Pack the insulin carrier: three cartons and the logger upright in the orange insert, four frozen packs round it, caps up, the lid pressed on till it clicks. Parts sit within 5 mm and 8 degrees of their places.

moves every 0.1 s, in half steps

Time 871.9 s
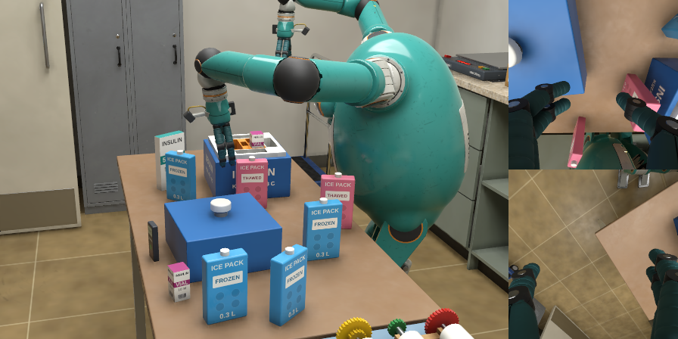C520 R527602799500600500476500403126t500425646i512574647m488574647e598557816 L482628620513599503482500598055t500537645i512465646m488464647e523566559

L473516398499488504500
L473516398499488504500
L473516398498488506500
L473514398498488506500
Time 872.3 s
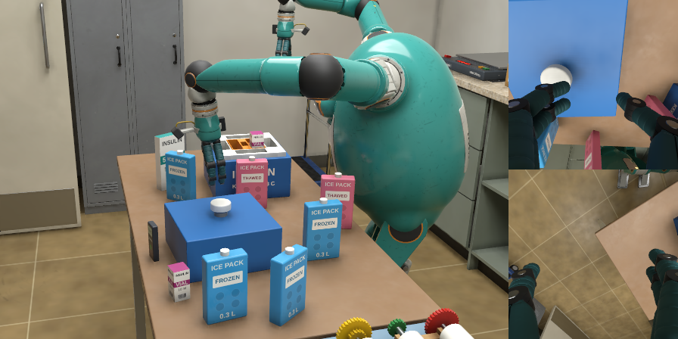C520 R527602799500600500476500403126t500425646i512574647m488574647e598557816 L476631598510599503473500596055t500537645i512465646m488464647e533563554

L473514398498488506500
L473516398498488506500
L473516398498488506500
L472516399498488506500
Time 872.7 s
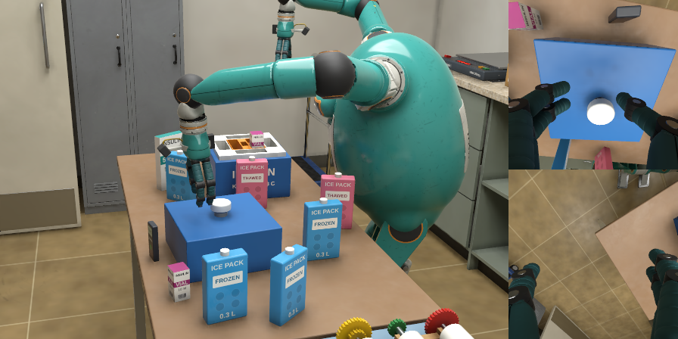C520 R527602799500600500476500403126t500425646i512574647m488574647e598557816 L469635572505600502464500593055t500537645i512465646m488464647e537562552

L472516399498490506500
L473520398498490503500
L473524401496488505500
L474538406496488505500e475518509
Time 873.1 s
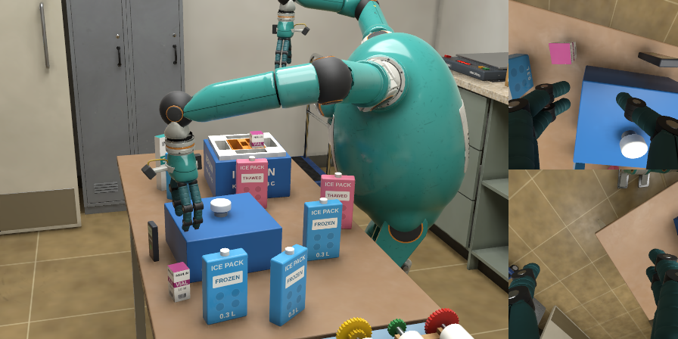C520 R527602799500600500476500403126t500425646i512574647m488574647e598557816 L464639552503600502457500590055t500537645i512465646m488464647e535565552

Re500500500 L477550419498490506500e470526509
L482554448
L492554474
L498540493497498500500
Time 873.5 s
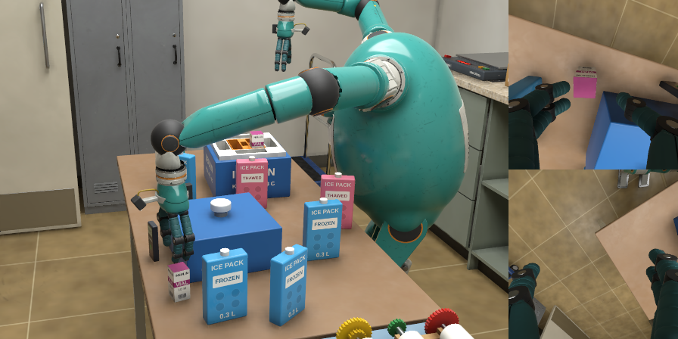C520 R527602799500600500476500403126t500425646i512574647m488574647e598557816 L460651537500600501452499588055t500537645i512465646m488464647e530571554

L500516500
hold
L500500500500500500500
hold
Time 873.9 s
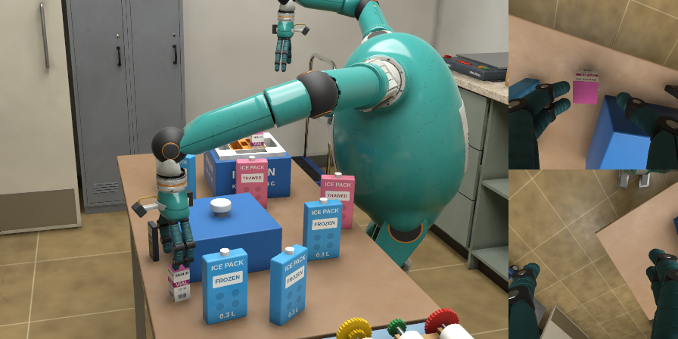C520 R527602799500600500476500403126t500425646i512574647m488574647e598557816 L460653537500600500451500587055t500537645i512465646m488464647e530572554

hold
L508506496500502500500t500496500i500504500m500504500
L515514491t500495500i500505500m500505500
L512526491500502500500
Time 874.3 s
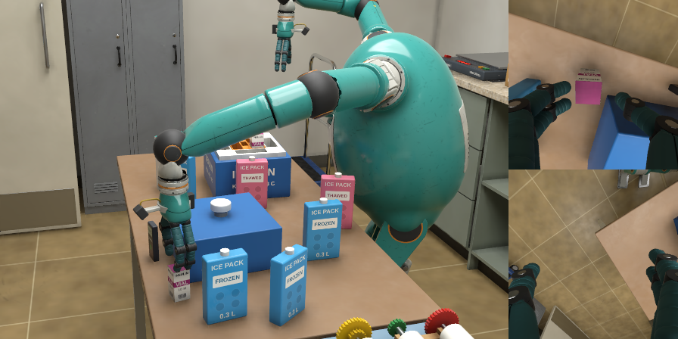C520 R527602799500600500476500403126t500425646i512574647m488574647e598557816 L461655536500600500452500588050t500534645i512467647m488467647e530572553

L506534495t500495500i500505500m500505500
L501532498t500495500i500505500m500505500
L500522500t500495500i500505500m500505500
L500512500t500495500i500505500m500505500
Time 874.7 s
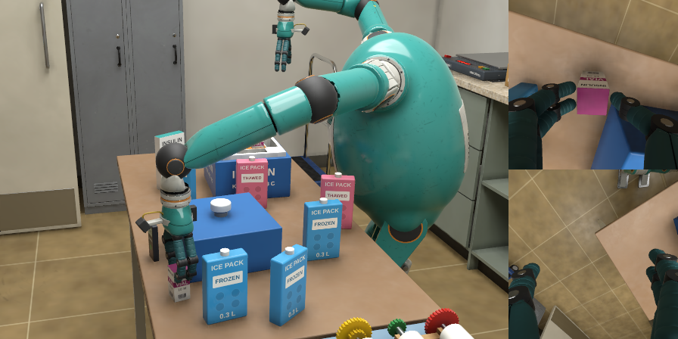C520 R527602799500600500476500403126t500425646i512574647m488574647e598557816 L462661535500600500453500588040t500529645i512472647m488471647e530575553

Lt500495500i500505500m500505500
Lt500495500i500505500m500505500
Lt500495500i500505500m500505500
Lt500497499i500502499m500502499
Lt500492497i500505498m500505498
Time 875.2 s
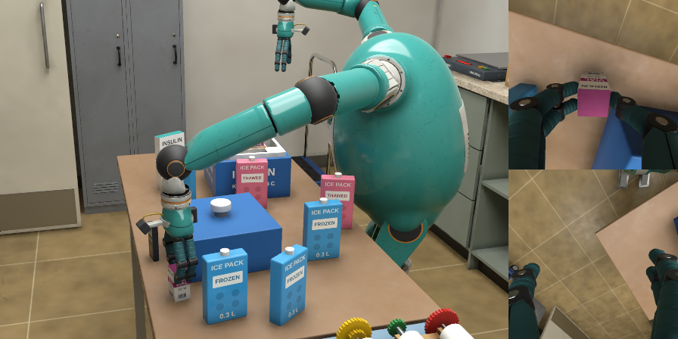C520 R527602799500600500476500403126t500425646i512574647m488574647e598557816 L462662535500600500453500588031t500525646i512476647m488476647e529575553

Lt500488495i500509497m500509497
Lt500487495i500510497m500510497
hold
Li500511497m500511497
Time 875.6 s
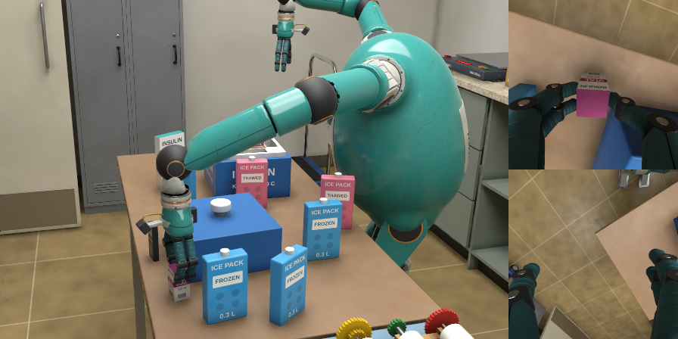C520 R527602799500600500476500403126t500425646i512574647m488574647e598557816 L462662535500600500453500588029t500523645i512476646m488476646e529575553

L500496500t500489497
L502474501
L502448501
L500422500
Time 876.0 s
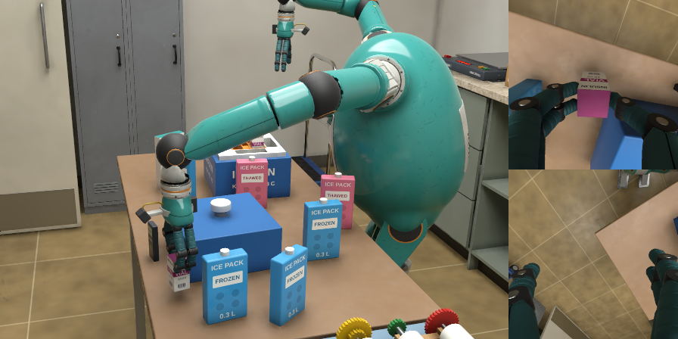C520 R527602799500600500476500403126t500425646i512574647m488574647e598557816 L462656535500600500453500588029t500524645i512477646m488477646e531572553

L502406501500502500500
L505398514500506500500
L508404529501510498500
L512418553500516497500
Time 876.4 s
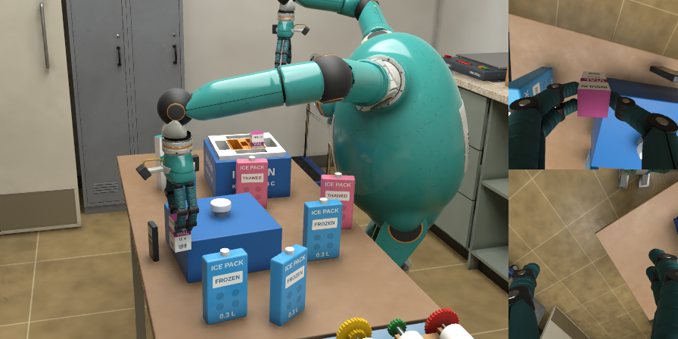C520 R527602799500600500476500403126t500425646i512574647m488574647e598557816 L463632540500600500458500591029t500524645i512477646m488477646e536564552

L518436575498524499500
L524458590500528500500
L526472597501530498500
L525482601501532498500
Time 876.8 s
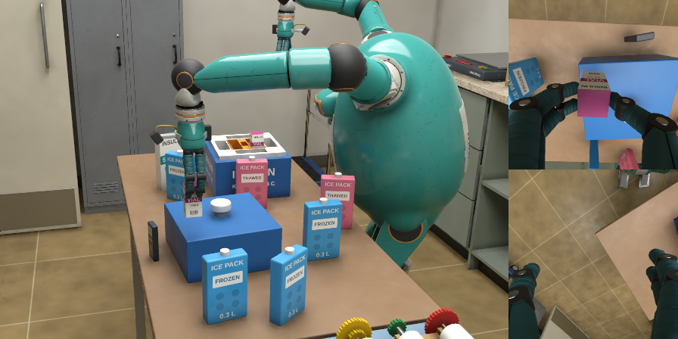C520 R527602799500600500476500403126t500425646i512574647m488574647e598557816 L468624560500600499478501598029t500524645i512477646m488477646e542558551

L524488602501534498500
L524490602501534498500
L525488601501532498500
L525488601503532500500
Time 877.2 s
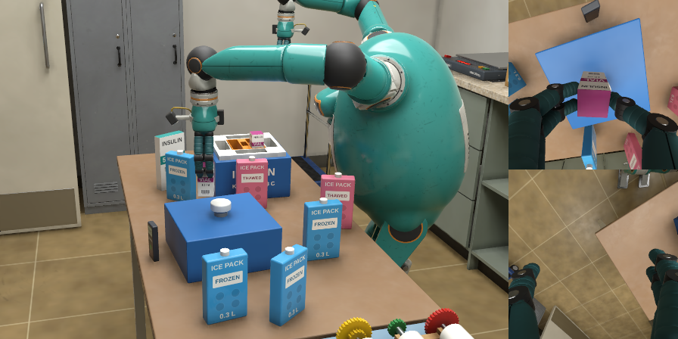C520 R527602799500600500476500403126t500425646i512574647m488574647e598557816 L474621582500600499503501600029t500524645i512477646m488477646e542557551

L525488601503532500500
L525488601501532498500
L525488601501532498500
Re498500499 L524488602501534498500e451510520
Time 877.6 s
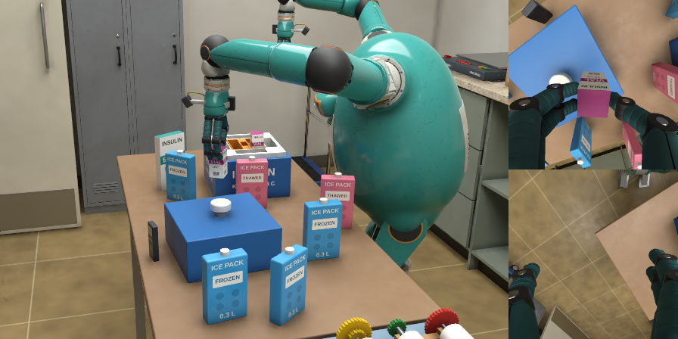C520 R527602799500600500476500403126t500425646i512574647m488574647e598557816 L479618605500600500528500596029t500524645i512477646m488477646e536560553

L524488602500534500500
L525488601500532500500
L525488601501532498500
L524488600501532498500
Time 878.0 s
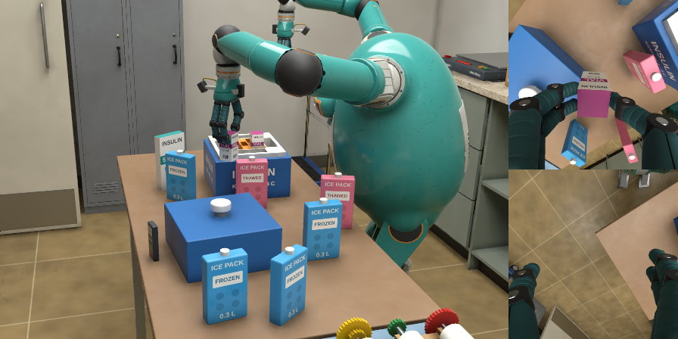C520 R527602799500600500476500403126t500425646i512574647m488574647e598557816 L485616628500600500551500586029t500524645i512477646m488477646e522563561

L524488600501532498500e429510559
L522488601500532500500e429506569
L524488602500534500500e431506575
L524488602501532498500
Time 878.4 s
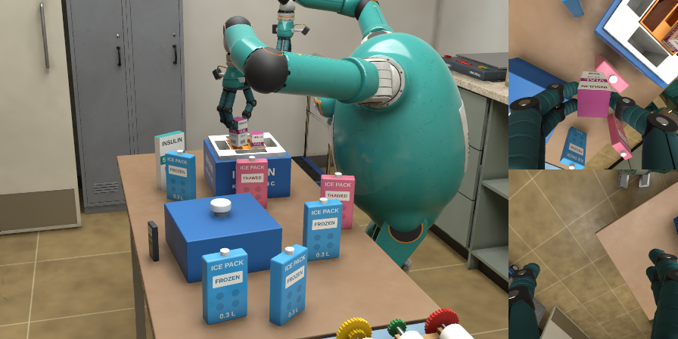C520 R527602799500600500476500403126t500425646i512574647m488574647e598557816 L489613647500600499568501573029t500524645i512477646m488477646e506565575

L525488601501532498500
L525490601500532500500
L524488600502532501500
L524488602503532500500
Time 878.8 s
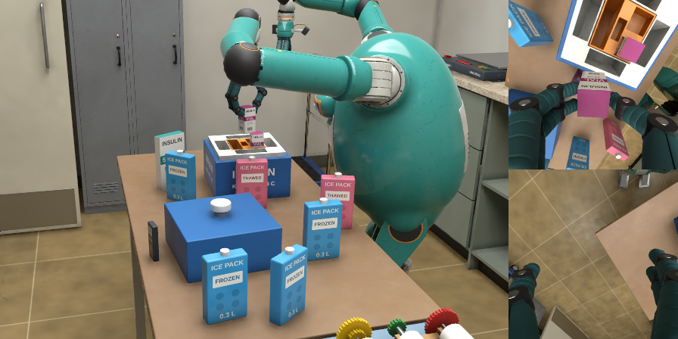C520 R527602799500600500476500403126t500425646i512574647m488574647e598557816 L496610672500600500586500552029t500524645i512477646m488477646e495566596

L524490602501532498500e470492603
L525498601500534500500e478492602
L523512597502532501500
L520536584502526501500
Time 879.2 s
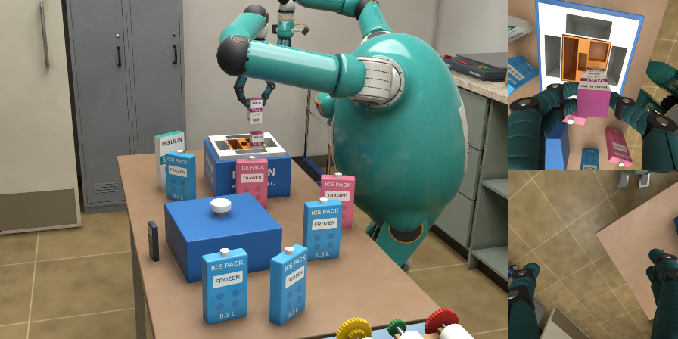C520 R527602799500600500476500403126t500425646i512574647m488574647e598557816 L501611694500600499596500530029t500524645i512477646m488477646e490565619

L517562566501520498500
L509568540501514498500
L503558515
L500536503
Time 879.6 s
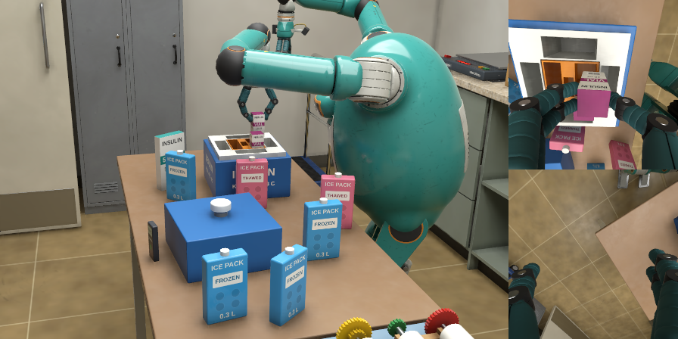C520 R527602799500600500476500403126t500425646i512574647m488574647e598557816 L503625702501600499598499521029t500524645i512477646m488477646e488573629

L500516500502500501500
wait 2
L500500500
hold
L500500500
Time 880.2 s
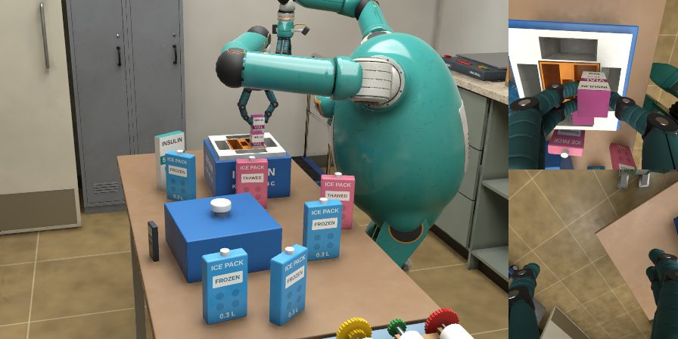C520 R527602799500600500476500403126t500425646i512574647m488574647e598557816 L503626702500600500598500521029t500524645i512477646m488477646e488574628

L493500502500498500500
L485500503
L482504504502498501500
L485508503502496501500
